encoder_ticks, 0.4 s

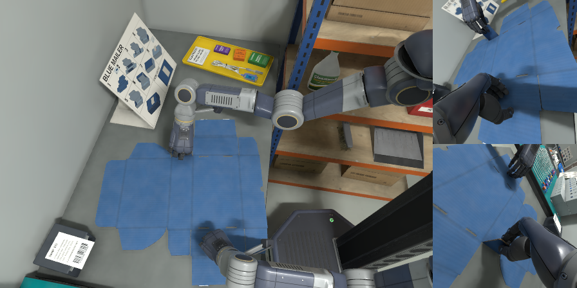R joints 12 58 1 30 27 -85 -109, 640 -256 865, 21 -18 -96, 1 98 -19, 0, tips 15 38 124, 21 52 126, 4 53 124, -13 52 123, -28 51 110. L joints -2 25 -6 72 30 -76 -54, 519 70 819, -3 4 -100, -49 87 5, 32, tips 15 -24 124, 21 -69 125, 4 -71 125, -12 -71 122, -28 -73 109. Torso joints 634. Base. Camera 549 269 1760, -2 -52 -85, -100 3 1
2188,2707,2059,2392,2359,1086,804,0,15,38,124,21,52,126,4,53,124,-13,52,123,-28,51,110,2023,2331,1982,2871,2388,1178,1431,32,15,-24,124,21,-69,125,4,-71,125,-12,-71,122,-28,-73,109,634,0,0,2048

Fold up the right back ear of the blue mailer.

2142,2694,2004,2553,2289,1003,918,0,20,74,105,19,32,116,5,45,121,-12,44,119,-28,50,110,2020,2331,1979,2857,2377,1186,1433,38,15,-23,124,21,-81,126,4,-72,126,-12,-72,122,-28,-72,109,634,0,0,2048
